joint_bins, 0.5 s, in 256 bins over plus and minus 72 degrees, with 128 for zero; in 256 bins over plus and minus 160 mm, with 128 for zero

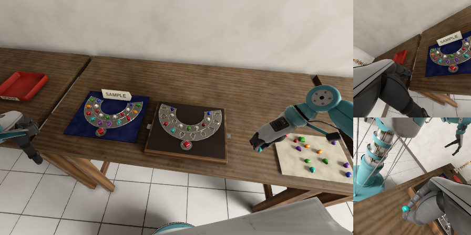R joints -1 58 -2 106 94 -82 -78, 321 -344 76, 0 1 -100, 0 100 1, 2, tips 15 33 125, 16 58 126, 6 43 73. L joints 53 70 -57 138 38 -90 81, 412 302 200, 2 1 -100, -94 -34 -2, 96, tips 15 12 123, 21 -106 124, 4 -106 125. Torso joints 367. Base. Head -12 53. Camera 121 -16 595, 59 -13 -80, -21 -98 0

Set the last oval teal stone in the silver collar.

170 104 96 118 111 119 143 0 128 128 128 128 128 128 128 128 128 128 128 128 128 128 128 128 255 128 128 128 128 128 128 128 128 128 128 128 128 128 128 128
